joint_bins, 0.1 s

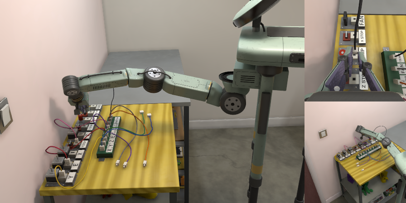R joints -3 106 -113 36 78 -102 104, 931 81 96, 19 -63 -76, -96 -29 1, 12. Torso joints 609. Base. Camera 155 1284 754, 30 -86 -42, -95 -31 -5

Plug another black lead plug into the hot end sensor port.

129 126 128 130 127 129 130 0 128 128 128 128
